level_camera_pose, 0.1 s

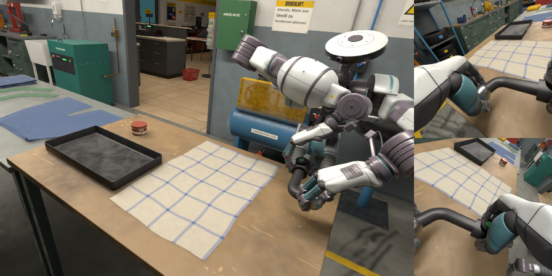R 351 429 698, 4 99 -14, -85 10 51, 40, tips 22 26 153, 30 88 155, 5 87 155. L 329 431 538, -17 94 29, 96 9 26, 39, tips 22 -28 153, 30 -89 155, 5 -85 154. Base. Camera 515, 3 43 90, 100 -7 0
R588607424504599486415510551040t500500500i500500500m500500500 L582608384483594529596509526039t500500500i500500500m500500500 B500500500

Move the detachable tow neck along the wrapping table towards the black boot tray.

R588606425504599486415510551025t503528493i500480495m500490497 L582607385483594529596509526025t502472492i500522494m500509497 B500498500
